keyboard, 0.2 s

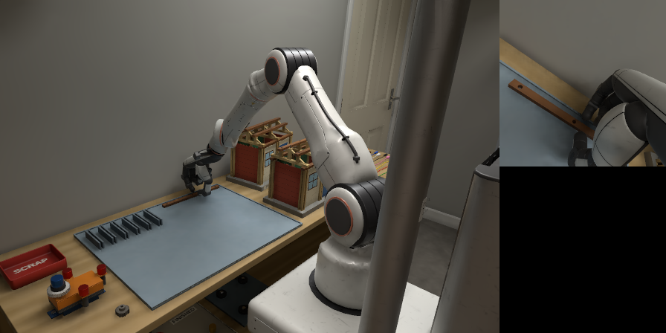R -172 602 1255, 0 100 0, -72 0 69, 11, tips 24 43 154, 25 90 156, 9 62 105, -14 58 93, -30 56 84. Base. Camera 616, 1 36 93, 100 -4 0

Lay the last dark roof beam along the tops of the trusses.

> f5 x1
